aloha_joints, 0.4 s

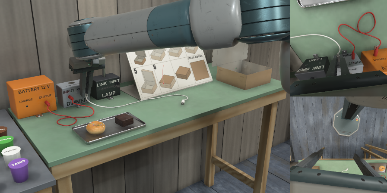R joints 107 31 -77 138 -65 93 -71, 361 -108 333, 0 0 -100, 0 100 0, 128. L joints 75 36 -83 57 71 -66 33, 831 389 53, 31 5 -95, -15 99 0, 12. Torso joints 728. Base. Camera -399 702 522, 84 -40 -36, -43 -90 -2
[1.312, 0.629, -1.447, 1.000, 1.235, -1.157, 0.569, 0.09, 1.861, 0.548, -1.352, 2.404, -1.131, 1.630, -1.245, 1.00, 0.728, 0.000, 0.000, 0.000]

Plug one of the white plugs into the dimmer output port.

[1.311, 0.633, -1.447, 1.007, 1.237, -1.156, 0.562, 0.23, 1.862, 0.547, -1.351, 2.405, -1.131, 1.629, -1.244, 1.00, 0.729, 0.000, 0.000, 0.000]
